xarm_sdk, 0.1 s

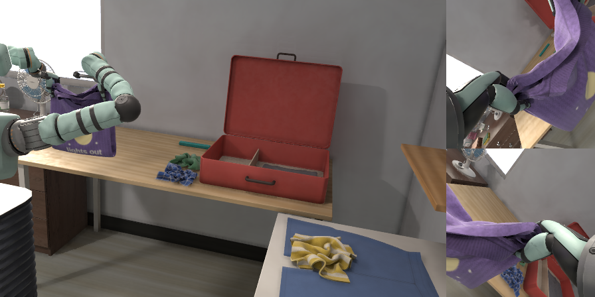R 474 -267 385, 19 3 -98, 98 9 19, 3, tips 16 33 103, 22 48 105, 3 49 104. L 429 -58 384, 20 3 -98, -97 13 -19, 2, tips 13 -30 104, 17 -45 105, 4 -45 105. Base. Camera -1014 -1117 748, 93 21 -31, 25 -96 8
right.set_servo_cartesian([473.6, -266.6, 385.4, 169.0, -0.5, 95.4])
right.set_gripper_position(33)
right.move_thumb(15.5, 32.6, 103.4)
right.move_index(21.5, 48.1, 104.7)
right.move_middle(3.5, 48.7, 104.1)
left.set_servo_cartesian([428.7, -58.4, 383.8, -168.8, 3.2, -97.1])
left.set_gripper_position(23)
left.move_thumb(13.2, -30.4, 104.4)
left.move_index(17.3, -45.3, 105.0)
left.move_middle(3.5, -45.2, 104.7)
base.move(0.0, 0.0, 0.0)

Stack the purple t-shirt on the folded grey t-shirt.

right.set_servo_cartesian([451.4, -284.7, 393.6, 170.4, -0.5, 95.4])
right.set_gripper_position(0)
right.move_thumb(16.6, 58.2, 90.2)
right.move_index(16.9, 31.8, 96.6)
right.move_middle(3.8, 41.1, 100.4)
left.set_servo_cartesian([400.9, -77.5, 392.3, -170.2, 2.8, -97.6])
left.set_gripper_position(0)
left.move_thumb(16.5, -59.5, 90.0)
left.move_index(16.6, -27.7, 96.1)
left.move_middle(4.0, -36.3, 100.1)
base.move(-0.1, 0.0, 0.0)
